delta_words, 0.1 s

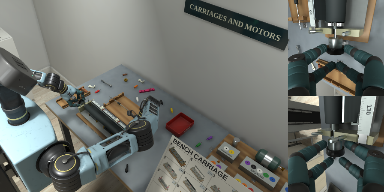R -55 968 759, -51 76 -40, 54 65 54, 31, tips 19 -24 131, 19 24 131, -19 13 128, -19 -13 128. L -349 963 1039, 42 85 30, -60 51 -61, 28, tips 19 21 130, 19 -23 131, -19 -7 126, -19 7 126. Base. Camera 1039, 2 66 75, 100 -3 0

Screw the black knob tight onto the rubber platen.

R right 1 up 1 near 2 tipaway 16 tipright 16 open 1t500500501i500500500m500510503r500490503 L right 1 down 2 away 3 tipnear 14 tipleft 14 close 15t499490497i498518495m500501499r500499499 B500500500
